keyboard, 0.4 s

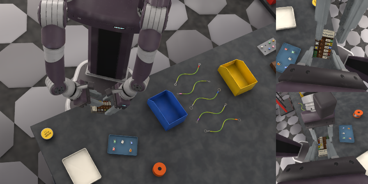R 6 1369 682, 69 71 12, 17 -1 -98, 30. L 50 1430 686, -49 87 -8, -16 0 99, 54. Camera 1526, 11 88 47, 99 -12 0

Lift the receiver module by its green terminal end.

R> d7 f12 w6 i1 e1 L> x10
